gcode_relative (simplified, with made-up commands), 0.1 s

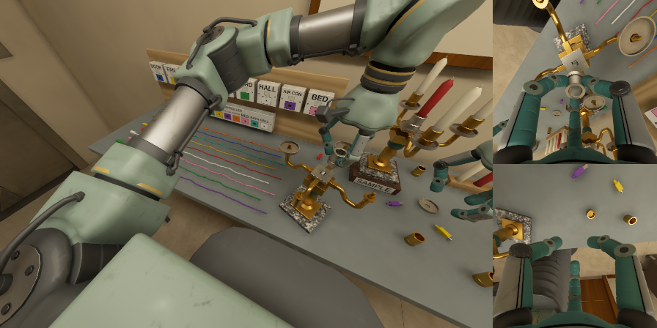R 427 -262 218, 1 0 -100, -59 -81 -1, 45, tips 0 -31 146, 26 15 147, -27 15 147. L 429 -39 242, 0 1 -100, 29 96 1, 26, tips 0 21 147, 18 -10 147, -18 -11 146. Base. Camera 98 32 499, 61 30 -73, 44 -90 0

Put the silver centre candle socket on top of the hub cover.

T1 G91 G1 X-1.7 Y-20.3 Z-13.0 A0.0 B0.0 C0.0 S45.5
T2 G91 G1 X0.1 Y0.0 Z-0.5 A0.0 B0.0 C0.0 S10.7
